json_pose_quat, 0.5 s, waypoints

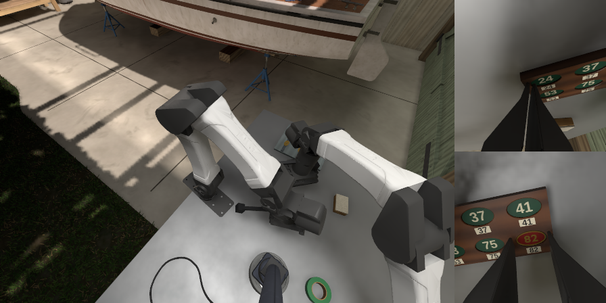R 249 125 24, -1 0 -100, 60 80 -1, 37. L 150 62 24, 37 -28 -89, 88 43 23, 4. Camera -106 50 636, 43 40 -81, 68 -73 0
{"right": {"position": [0.249, 0.125, 0.024], "rotation": [0.005, -0.317, -0.948, 0.003], "gripper": 0.037}, "left": {"position": [0.150, 0.062, 0.024], "rotation": [0.239, 0.535, 0.810, -0.018], "gripper": 0.004}}

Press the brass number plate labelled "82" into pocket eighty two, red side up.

{"right": {"position": [0.246, 0.125, 0.022], "rotation": [0.080, -0.314, -0.946, -0.021], "gripper": 0.004}}
